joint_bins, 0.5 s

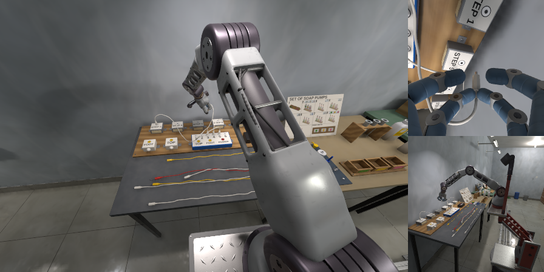R joints -15 55 73 -41 40 20, 990 92 192, 40 -32 -86, 86 45 23, 22, tips 18 -19 131, 18 19 130, -18 8 146, -18 -9 146. Torso joints 517. Base. Head -6 45. Camera 231 182 692, 71 -7 -70, -10 -100 0

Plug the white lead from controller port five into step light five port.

143 181 48 150 188 83 45 128 128 128 128 128 128 128 128 128 128 128 128 128 128 128 128 128 128
